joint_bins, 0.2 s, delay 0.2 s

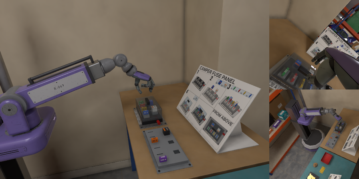R joints -6 102 36 -8 -62 12, 677 60 166, 6 0 -100, 99 -8 6, 41, tips 15 20 122, 24 77 123, 6 76 123, -8 31 73, -18 31 65. Torso joints 600. Base. Camera 440 -820 530, 18 92 -36, 97 -23 -9

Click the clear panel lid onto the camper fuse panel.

127 132 124 127 128 128 124 128 128 128 128 128 128 128 128 128 128 128 129 128 128 128 128 128 128 128
